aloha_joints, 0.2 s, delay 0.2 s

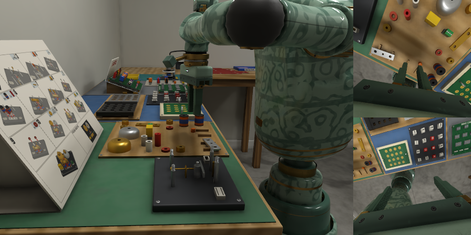R joints 131 58 -79 123 -110 144 -164, 332 -245 302, 0 0 -100, 0 -100 0, 110. L joints 102 40 -93 124 -123 108 68, 393 138 79, 0 1 -100, 31 -95 -1, 26. Torso joints 295. Base. Camera 488 893 266, -6 -96 -27, -100 6 1
[1.778, 0.694, -1.620, 2.166, -2.150, 1.876, 1.187, 0.23, 2.283, 1.007, -1.372, 2.139, -1.923, 2.519, -2.854, 1.00, 0.295, 0.000, 0.000, 0.000]

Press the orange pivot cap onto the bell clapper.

[1.713, 0.589, -1.622, 2.133, -2.202, 1.850, 1.315, 0.23, 2.283, 1.008, -1.371, 2.140, -1.922, 2.519, -2.853, 1.00, 0.295, 0.000, 0.000, 0.000]
